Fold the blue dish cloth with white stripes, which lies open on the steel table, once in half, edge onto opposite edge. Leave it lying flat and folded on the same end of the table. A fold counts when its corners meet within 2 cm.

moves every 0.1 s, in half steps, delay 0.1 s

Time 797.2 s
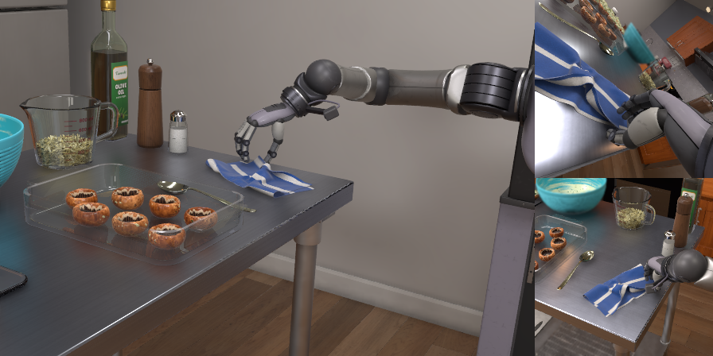C518 R501600579480598494407479469030t513518604i518560606m503560605r490561602e567575655

hold
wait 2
Rt500505500i500494500m500495500r500495500
hold
Ri500494500m500494500r500495500
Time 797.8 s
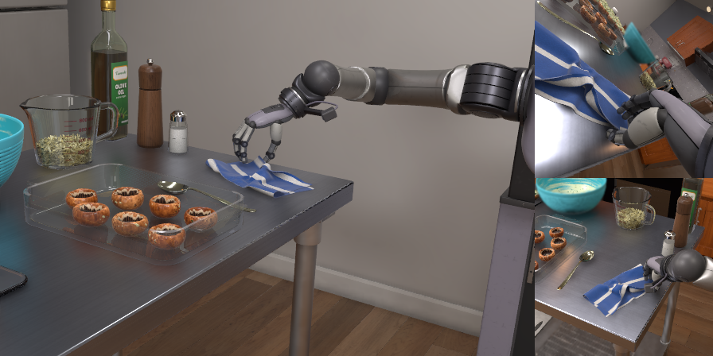C518 R500600579480598494407479469028t513519604i518559606m503560605r490560602e567575654

Rt500504500i500493500m500494500r500495500
Rt500504500i500494500m500494500r500495500
Ri500493499m500494499r500495500
Rt500504500i500493499m500494499r500495500
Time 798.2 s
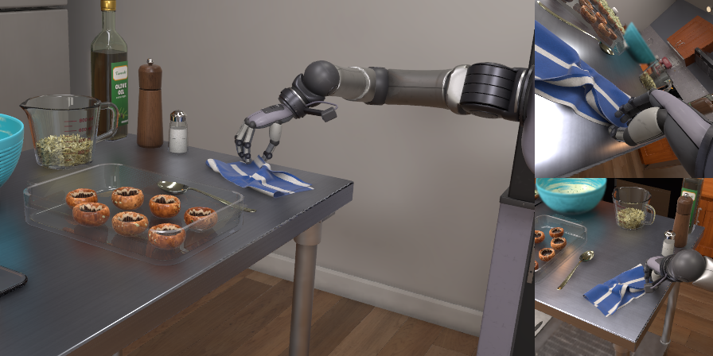C518 R500600578480598494407479469014t513524604i518551606m503552606r490553602e567575654

Rt499504500i500494500m500495500r500495500
Rt499504500i500495500m500496500r500495500
Rt500504500i500495499m500495500r500495500
Rt500505500i500494498m500495500r500495500
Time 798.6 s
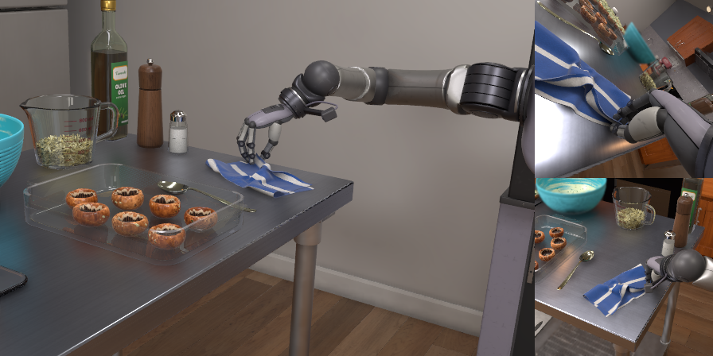C518 R500600578480598494407479469003t513529604i518544606m503546605r490547602e567575654

Rt500505500m500495500r500495500
Rt500506500m500495500r500495500
Rt500507500r500495500
Rt500506499i499500500m500499499
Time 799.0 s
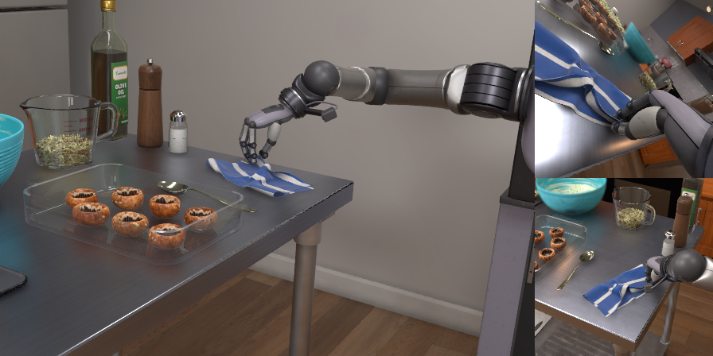C518 R500600578480598494407479469000t512531605i519541605m503541606r490541602e567575654

Rt501510497i499496499m501496498
Rt501514495i498493498m501495498
Rt502514495i499492497m501494498
hold
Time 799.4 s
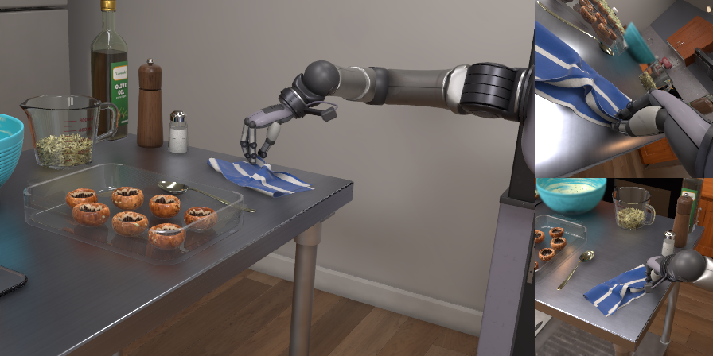C518 R500600578480598494407479469000t512533606i518542606m503540606r490538602e567575654

hold
R498492499497496510500t501515495i499493497
R496484499492490522500
R492476501487484531500
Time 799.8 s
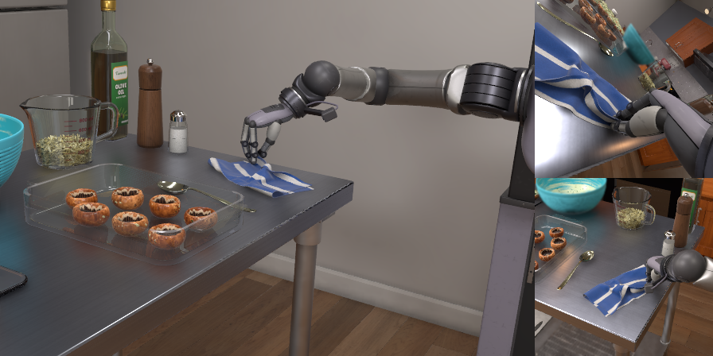C518 R500600578478597493408477469000t512532606i519541605m503539606r490538602e567575654

R488474505486476533500
R481478507486468530500
R475484511487462525500
R473492514489460519500
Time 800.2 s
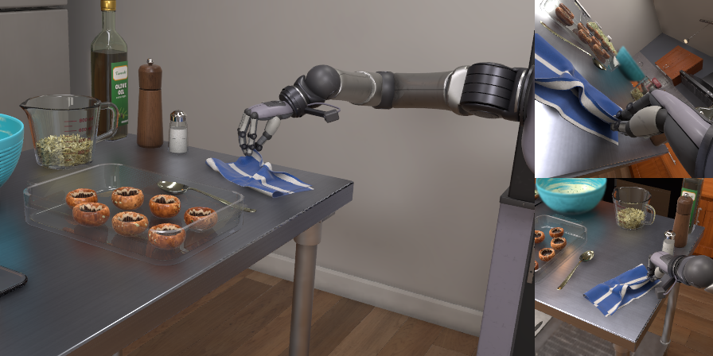C518 R497596579464591481419459459000t512532606i519540605m503539606r490538602e572578658

R474496515490462515500
R477500515494466511500
R480500512495474506500
R486500507497482503500
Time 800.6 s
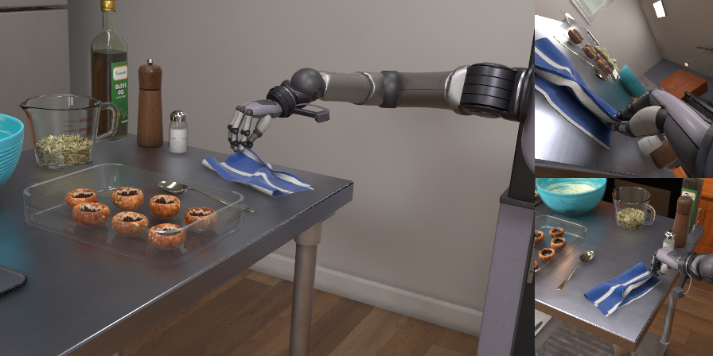C518 R493595581462587469432451445000t512532606i519540605m503539606r490538602e576578661

hold
hold
hold
hold
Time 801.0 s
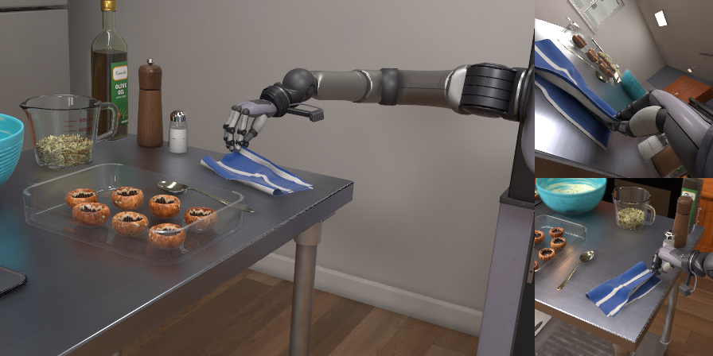C518 R491595582463586466436450442000t512532606i519540605m503539606r490538602e576576662

hold
R503504503494504508500
R503510505487506515500
R505516509483506520500
R505520509482504522500
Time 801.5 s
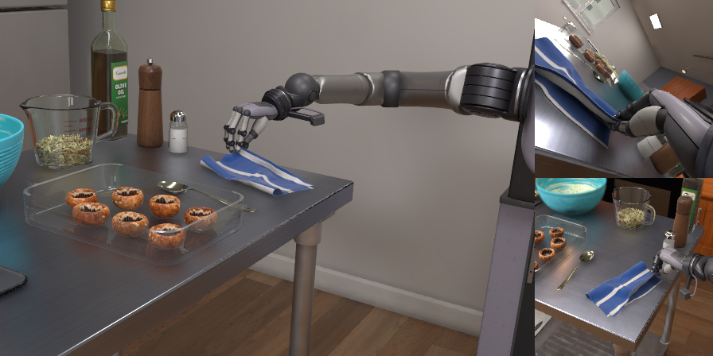C518 R491596582458583463438444445000t512532606i519540605m503539606r490538602e577577662

R505518507485502518500
R505516504488502514500
R504508501492500509500
R503504500
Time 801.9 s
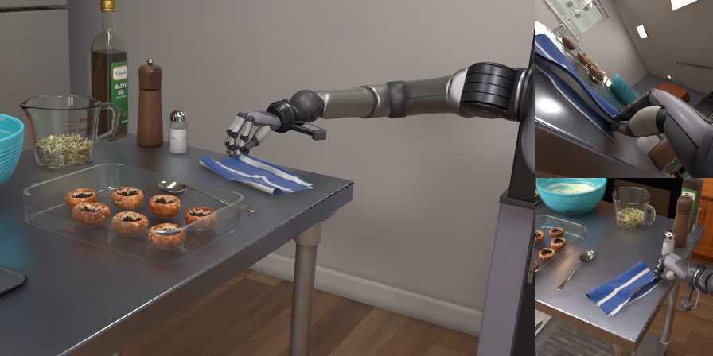C518 R491599584450575458443434451000t512532606i519540605m503539606r490538602e581584664

R501500498499500502500
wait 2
R501500498
R501498498504500495500t501513495i499496498m500498498r500502500
R500496497512500486500t501502498i499506501m500509500r499509501e485460503
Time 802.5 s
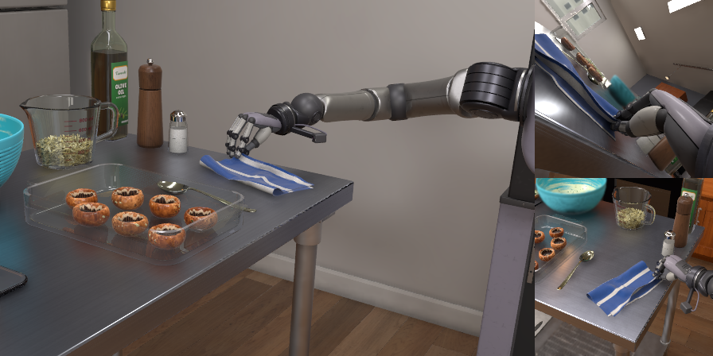C518 R492599584449574457444433452000t512532606i519540605m503539606r490538602e582585664

R500494497518500478500t501491499i500515501m500518500r499521502
R501492496523500472500t501487499i500519501m500520500r499520500
R503492497526500469500t501486500i499516500r501513499
R504494498530500467500t500492500i499510499r501506498
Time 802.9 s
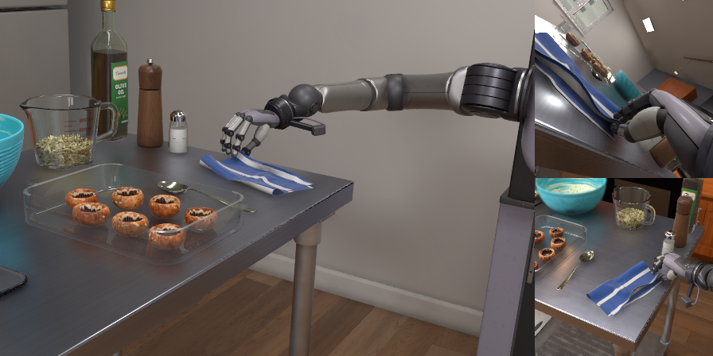C518 R491599584456582463437443447014t513526605i518551606m503554606r489555604e579578664

R504494498530500467500t500495500i500504499
R504494498530500467500
R504486498527500468500t500499500
R504472498524500471500
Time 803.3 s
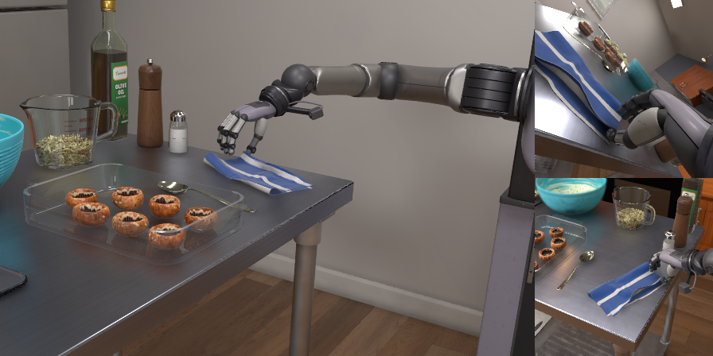C518 R492599585473593477429464440030t513518604i518560605m503560606r490561602e574572661

R505454494520500475500
R508432484517502480500
R514416470513506485500
R521404453510512488500
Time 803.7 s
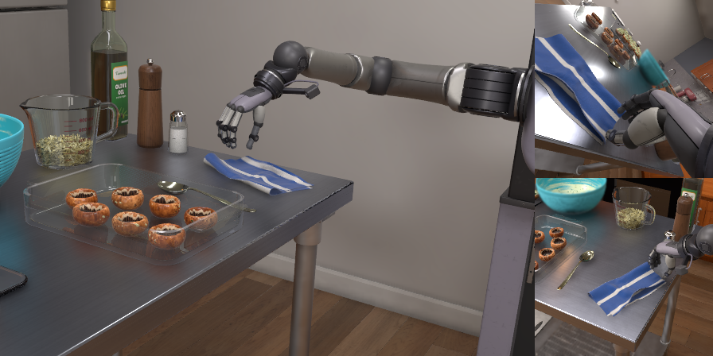C518 R493593584487599489425483437030t513517604i518561605m503560606r490561602e568569656

R527406442508514491500
R530416436508516494500
R526438446
R517462464503508497500
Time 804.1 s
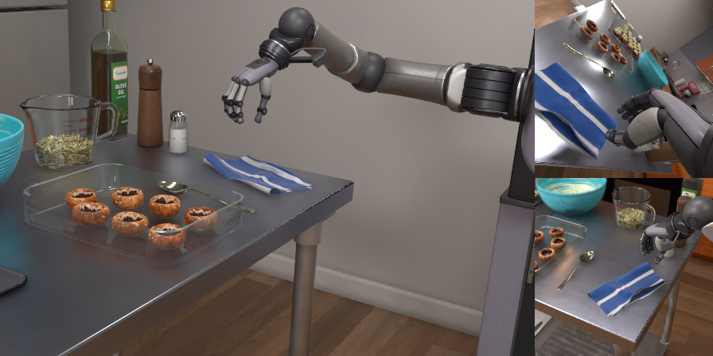C518 R497578576493600495420491441030t513517604i518561605m503560606r490561602e560566647

R510482482
hold
hold
hold
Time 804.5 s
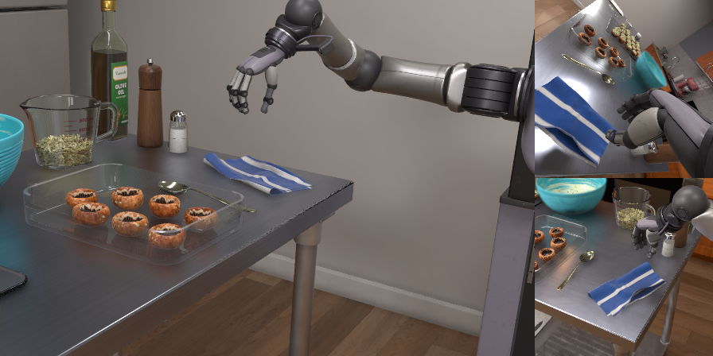C518 R499574572494600496417493444030t513517604i518561605m503560606r490561602e557565643

R485520503501496498500
R468544507503492497500
R453572510505488494500
R449590512506488492500
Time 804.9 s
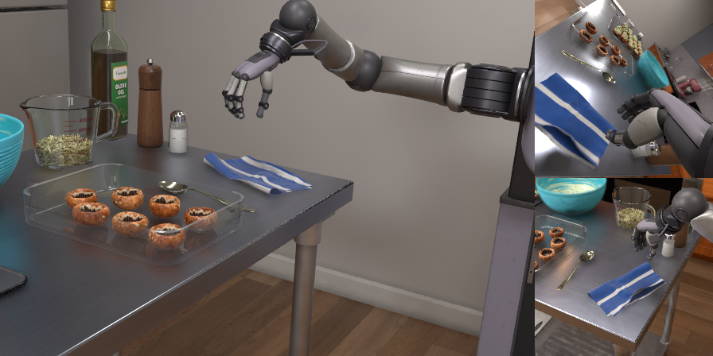C518 R496577572496600497419494442030t513517604i518561605m503560606r490561602e557565643

R453598510505492494500
R461596509504496495500
R476582506
R489564504
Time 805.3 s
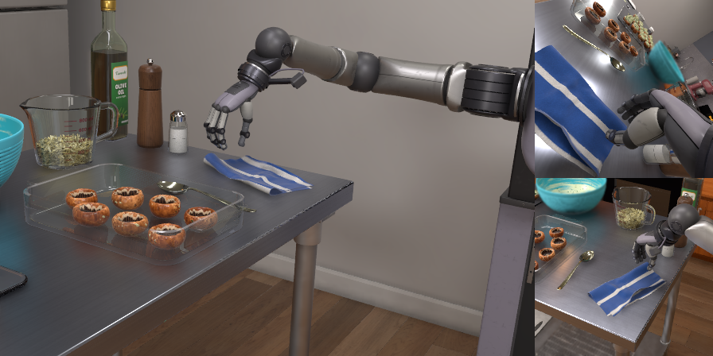C518 R488593574500600499421499438030t513517604i518561605m503560606r490561602e557566642

R499544502
R502526501
R503514500
hold
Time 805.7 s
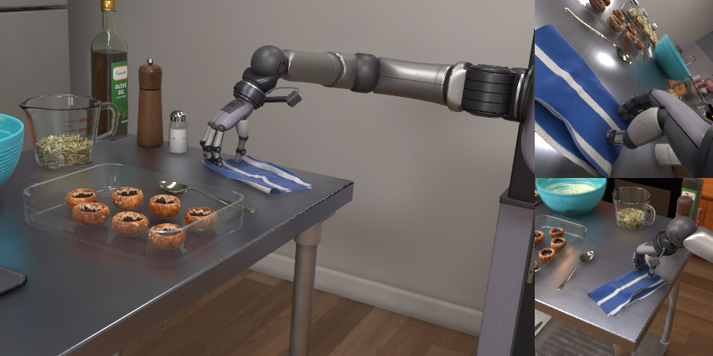C518 R488600575500600500422500438030t513517604i518561605m503560606r490561602e557566643

hold
hold
R501486498t500501500m501501500
R503468497
R511438496499502502500
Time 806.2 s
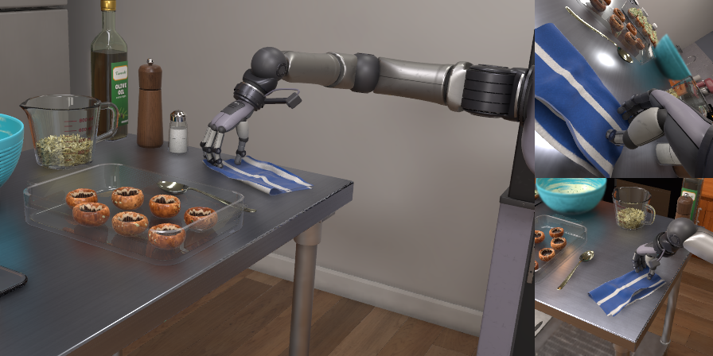C518 R488601575500600500422500438030t513518604i518561605m503560605r490561602e557566643

R521412494497504503500
R538396492498508506500
R549388488496510507500
R556398486495510509500m499500500
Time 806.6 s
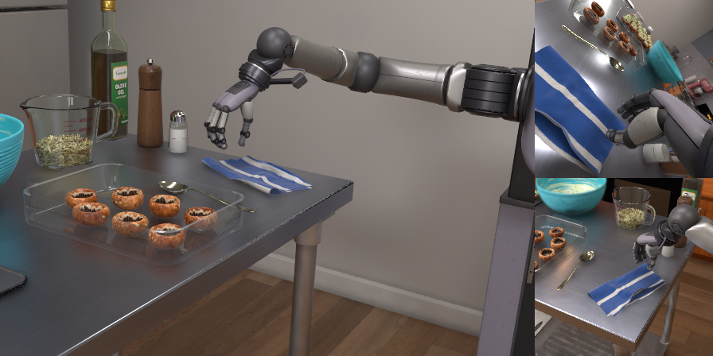C518 R490589574498600499420498440030t513518604i518561605m504561605r490561602e557566643

R554412488495508506500
R538442492
R522468495499502502500
hold
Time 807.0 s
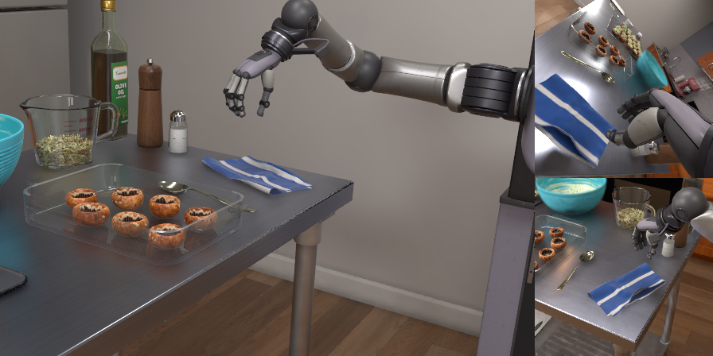C518 R498574572494600496418493444030t513518604i518561605m503561605r490561602e557565643

hold
hold
hold
R501500498
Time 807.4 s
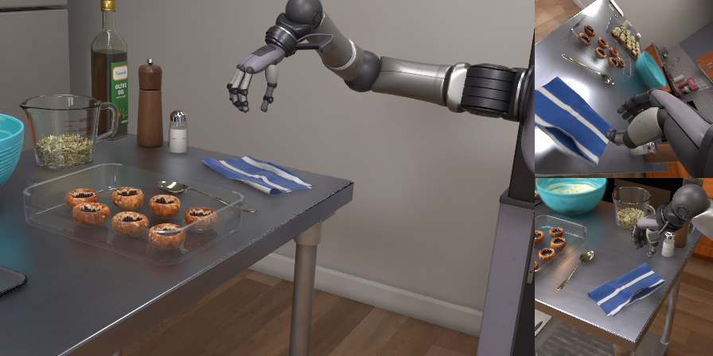C518 R499573572494600496418493444030t513518604i518561605m503561605r490561602e557565643

hold
hold
hold
hold
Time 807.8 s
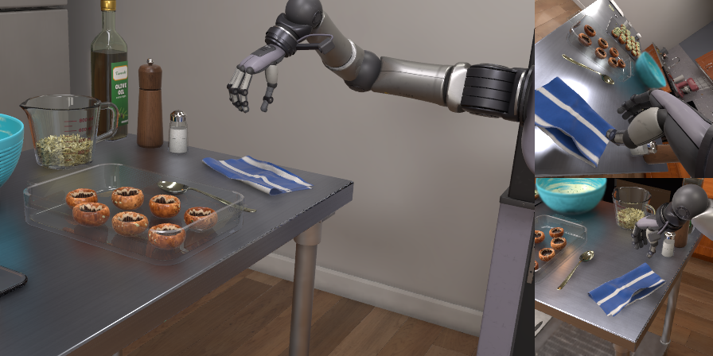C518 R499573572494600496418493444030t513518604i518561605m503561605r490561602e557565643

hold
hold
hold
hold
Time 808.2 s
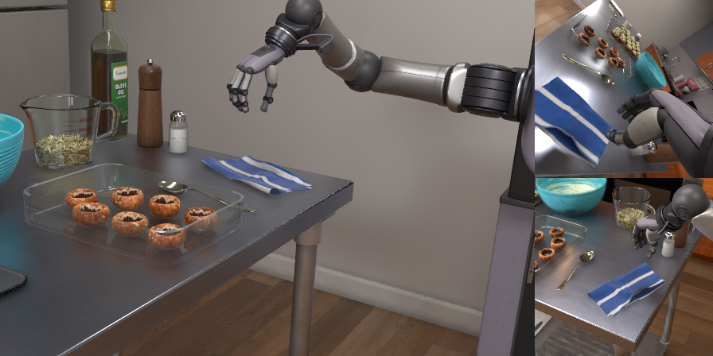C518 R499573572494600496418493444030t513518604i518561605m503561605r490561602e557565643

done
